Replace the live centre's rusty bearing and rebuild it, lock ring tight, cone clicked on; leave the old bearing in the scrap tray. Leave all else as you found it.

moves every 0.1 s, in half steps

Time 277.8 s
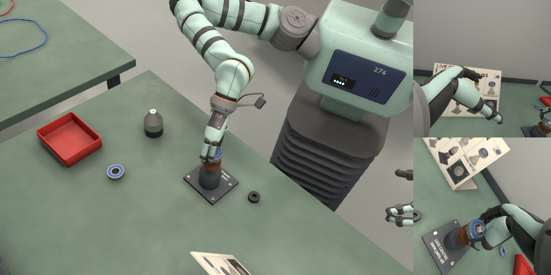C549 R516670382500600500453500412040t513512604i520565605m506565605e495619471 L586617324426555539551508586080t513510603i518411604m503411605e685644341

Rt502526494i499487497m499486496
hold
hold
R502474502
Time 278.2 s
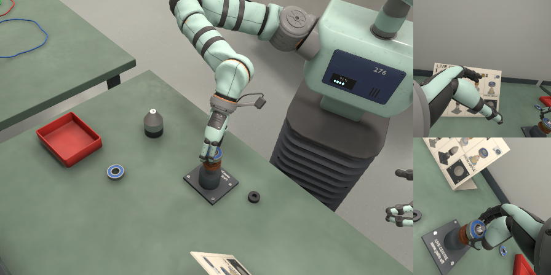C549 R516669382501600500453500412040t512512605i520565605m505565605e495619471 L586617324426555539551508586080t513510603i518411604m503411605e685644341

R500452502
R491440508500504500500
R477440517500508502500
R452474529500514500500
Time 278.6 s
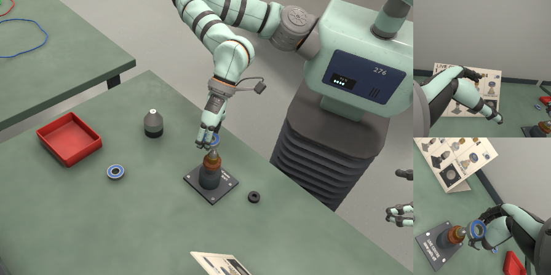C549 R512658384500600500449500414039t512512605i520565605m504564605e496614474 L586617324426555539551508586080t513510603i518411604m503411605e685644341

R428512542500522500500
R417528548500524500500
R417534548500524500500
R425546544500524502500
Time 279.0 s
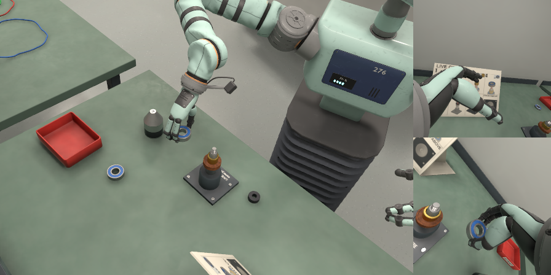C549 R496664393501600500436500423039t512512605i520565605m504564605e498614485 L586617324426555539551508586080t513510603i518411604m503411605e685644341

R436560538500520502500
R456576526500514500500
R475588517500510500500t502525494i498488498m501488497
R489594508
